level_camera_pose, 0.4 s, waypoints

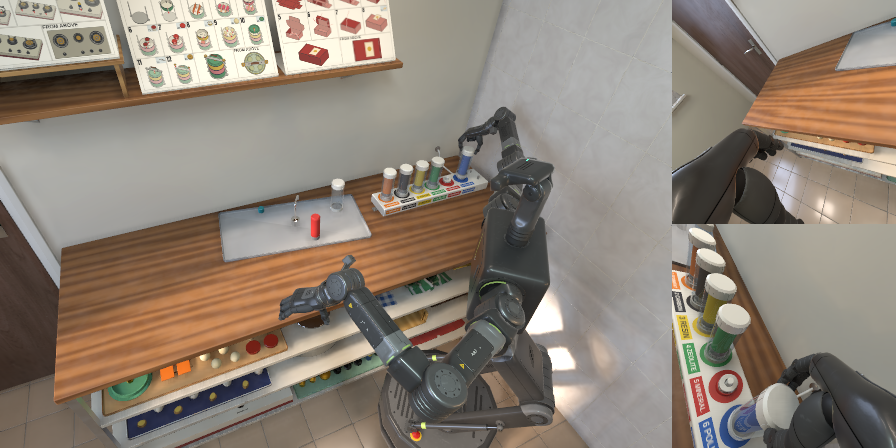R 677 1032 1678, 0 100 0, -87 0 48, 50, tips 15 14 124, 24 79 125, 6 79 125, -10 42 56, -22 42 51. L -39 954 664, 0 100 0, 95 0 -31, 96, tips 15 12 123, 21 -106 124, 4 -106 125, -13 -107 122, -28 -104 102. Base. Camera 2064, 3 68 74, 100 -4 0
R669758669500600500413500548050t500500500i500500500m500500500r500500500l500500500 L490738416500600500595500469096t500500500i500500500m500500500r500500500l500500500 B500500500

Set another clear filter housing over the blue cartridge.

R670762669500600500412500548035t502528494i498485498m500486497r500499501l501499501 L490739416500600500595500469096
